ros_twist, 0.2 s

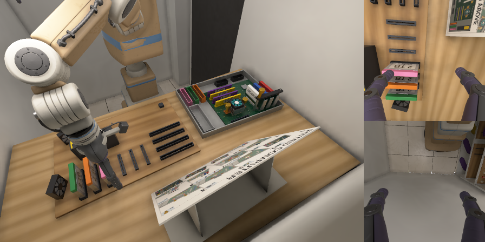R 404 -243 380, 0 0 -100, 0 100 0, 126, tips 0 -74 146, 0 74 147. L 242 684 155, -1 1 -100, -11 99 1, 113, tips 0 65 146, 0 -64 147. Base. Camera 147 974 602, -26 -59 -76, -90 44 -3

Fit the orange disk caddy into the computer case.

right_twist: {linear: {x: 0.000, y: 0.000, z: 0.000}, angular: {x: 0.00, y: 0.00, z: 0.00}}
right_gripper: {position: 0.126}
right_thumb: {thumb_x: 0.000, thumb_y: 0.000, thumb_z: 0.000}
right_index: {index_x: 0.000, index_y: 0.000, index_z: 0.000}
left_twist: {linear: {x: 0.189, y: -0.134, z: -0.067}, angular: {x: -0.02, y: 0.02, z: -0.19}}
left_gripper: {position: 0.113}
left_thumb: {thumb_x: 0.000, thumb_y: 0.000, thumb_z: 0.000}
left_index: {index_x: 0.000, index_y: 0.000, index_z: 0.000}
cmd_vel: {linear: {x: 0.000, y: 0.000}, angular: {z: 0.00}}
